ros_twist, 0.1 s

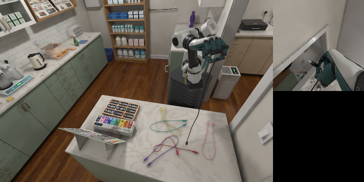R 317 -608 1611, 77 -37 -52, 55 -3 83, 0, tips 17 37 106, 19 53 108, 7 45 63, -10 43 56, -22 42 51. Base. Camera 432 -1135 1898, -57 46 -68, 69 72 -9

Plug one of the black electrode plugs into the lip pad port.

twist: {linear: {x: -0.003, y: -0.001, z: 0.005}, angular: {x: -0.01, y: -0.03, z: 0.01}}
gripper: {position: 0.000}
thumb: {thumb_x: 0.000, thumb_y: 0.000, thumb_z: 0.000}
index: {index_x: 0.000, index_y: 0.000, index_z: 0.000}
middle: {middle_x: 0.000, middle_y: 0.000, middle_z: 0.000}
ring: {ring_x: 0.000, ring_y: 0.000, ring_z: 0.000}
little: {little_x: 0.000, little_y: 0.000, little_z: 0.000}
cmd_vel: {linear: {x: 0.000, y: 0.000}, angular: {z: 0.00}}
